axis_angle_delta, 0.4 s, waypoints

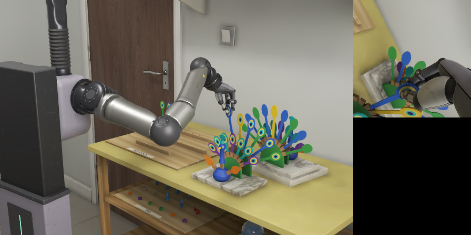R 411 -443 235, 5 -27 -96, 99 -14 9, 0, tips 13 35 104, 20 44 106, 5 43 105, -9 36 47. Base. Camera -975 -1233 660, 78 57 -27, 59 -81 -1

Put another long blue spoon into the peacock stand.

position: 0.2 -0.1 0.0; rotation: 0.90 0.25 -0.36 0.6; thumb: 0.6 3.5 -2.4; index: -0.5 -2.1 -1.1; middle: -0.1 -1.9 -1.2; ring: 0.0 0.0 0.0
base: 0.0 0.0 0.0
